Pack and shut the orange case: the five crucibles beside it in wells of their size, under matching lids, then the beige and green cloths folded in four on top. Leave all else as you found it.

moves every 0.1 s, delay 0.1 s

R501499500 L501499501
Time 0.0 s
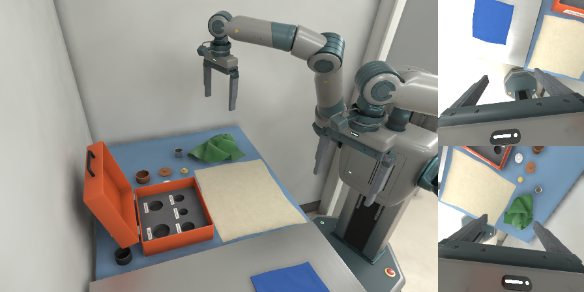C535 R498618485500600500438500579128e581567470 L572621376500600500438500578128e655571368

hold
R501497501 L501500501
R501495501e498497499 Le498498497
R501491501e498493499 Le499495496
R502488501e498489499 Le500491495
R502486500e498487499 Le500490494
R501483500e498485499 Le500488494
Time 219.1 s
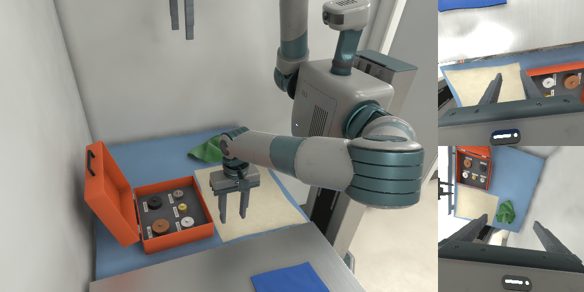C535 R467562497500600500457500590128e550508489 L508667391500600500405500469050e559569330

L475499518500502500500 B488512508
L474499519500503500500 B488512508
L473499519 B488512508
L472499520500502501500e474501521 B488512509
L472499520500502501500e474501522 B488512509
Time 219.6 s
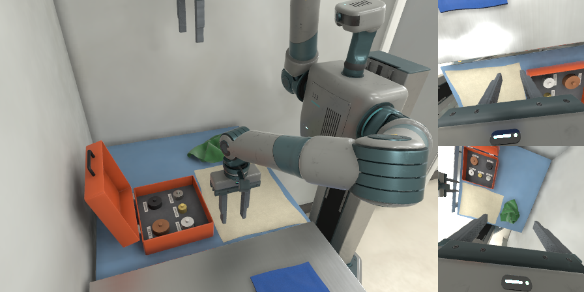C535 R475562489500600500454500589128e558508484 L509667391501600500405501469050e561569332

L472499520500503501500 B487512509
L472499520 B487513508
L472499520500503501500 B487513508
L472499520 B487513509
L472500519500503500500 B487513509
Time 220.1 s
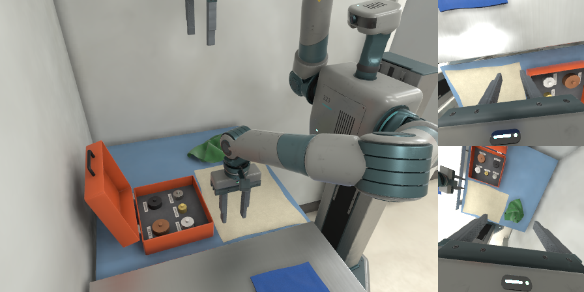C535 R483562481500600500451500587128e567509479 L509667391500600500405500469050e565570335

L473499520 B488512508
L473499519500503500500 B488512508
L473499519 B488512509
L474499519500502501500 B488512508
L475499518500502501500e479504522 B489511508
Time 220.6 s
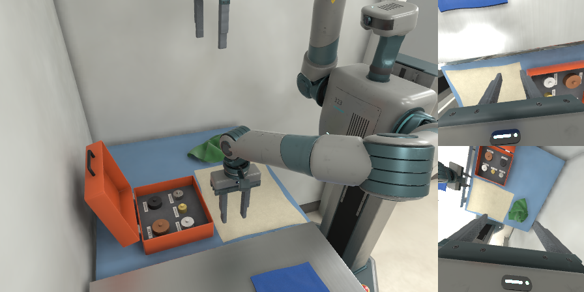C535 R491562473500600500448500586128e575509474 L509667391501600500405501469050e568572337

L475499518500502501500 B489511507
L476499517500502501500 B490510507
L477500516500502500500 B490510507
L478499515500502500500 B490510507
L479499514500502500500 B491509506
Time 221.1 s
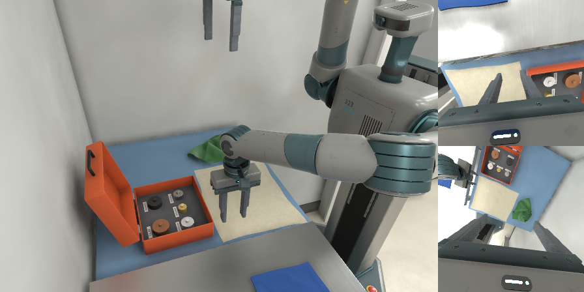C535 R498562467500600500446500584128e582508470 L508667392501600500405501469050e572574341

L481499514 B492508506
L482499513500502501500 B492508506
L483500513 B492508505
L485499511 B493507504
L487499510 B494506504
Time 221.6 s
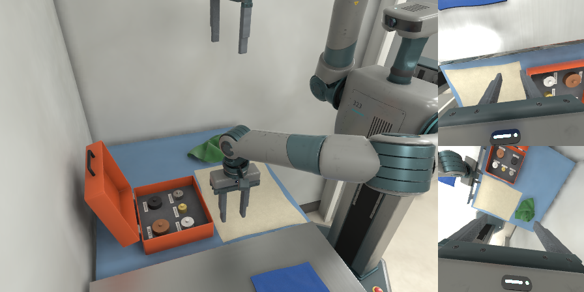C535 R504562462500600500444500583128e588508466 L508667392500600500405500469050e575576344

L488499509500501500500 B495505504
L489499508 B496505503
L491499507 B496504503
L493499505 B497503502
L495499504 B497502502
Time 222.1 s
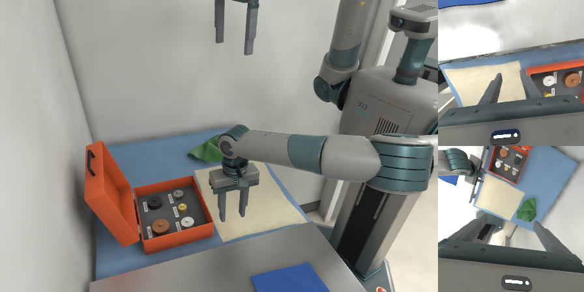C535 R507562460500600500443500582128e592508465 L508667392501600500405501469050e576578347

L496499504
B499501501
L499499502500501501500
hold
L501499500
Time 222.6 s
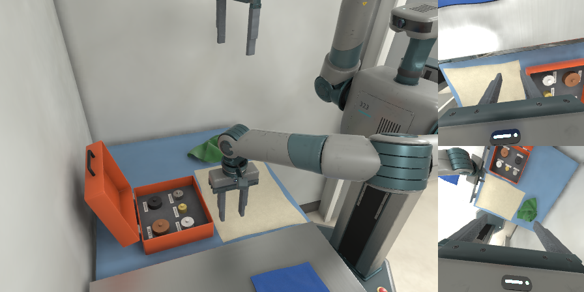C535 R508562459500600500443500582128e593508464 L507667393500600500405500469050e577579348

hold
hold
hold
R501500500e497497498 Le498501501
Re497495497
R501499500
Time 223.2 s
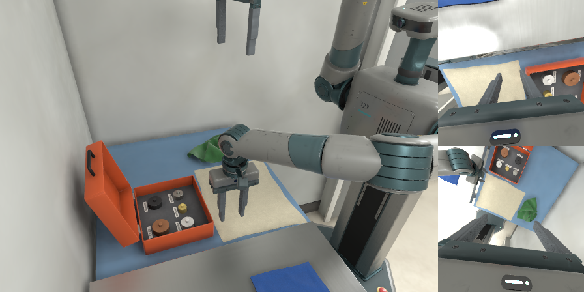C535 R508562459500600500443500582128e593508464 L507667393500600500405500470050e577579348

hold
hold
L501499501
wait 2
R500505502500498500500
R497512503500495500500
R492525506500489500500
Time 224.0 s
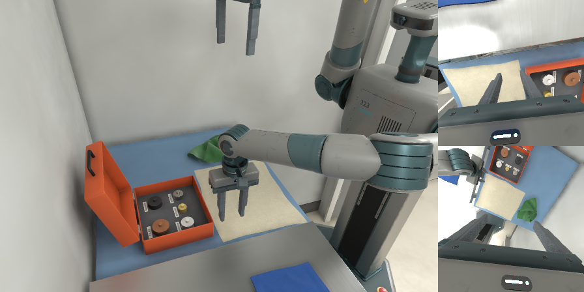C535 R508562459500600500443500582128e593507464 L507667393500600500405500470050e577578348

R487535508500485500500e486502495
R484545510500481500500e481504494
R481551511500479500500e478507490
R481554512500477500500e475509491
R480555512500477501500e472510490
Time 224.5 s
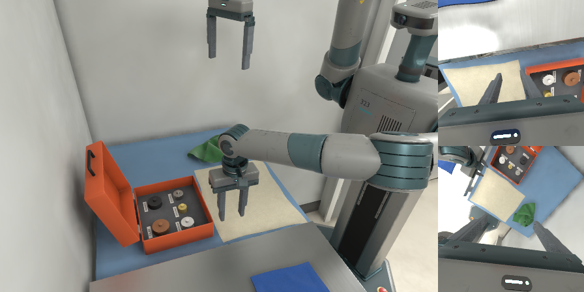C535 R503575462500600500428500570128e588507463 L507667393500600500405500470050e577578348

R480555512500477501500e471513487
R480555512500477501497e469516485
R481556511500477501500e467518485
R481557511500476501487e465519486
R483559509500476501500e465520486
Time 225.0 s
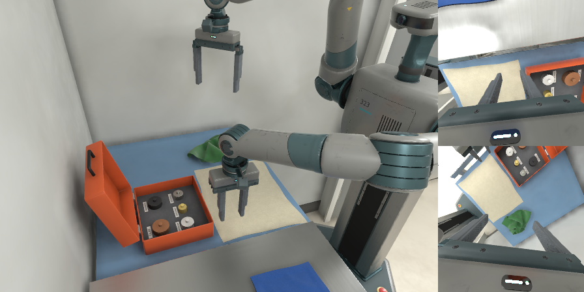C535 R495597466500600499410501544125e578512459 L507667393500600500405500470050e577578348

R485560507500476501482e465522485
R488563504501477501500e465521489
R489564501501477501482e464521493
R490565499500477500500e464524491
R491565500500477500482e462526492 L501501500
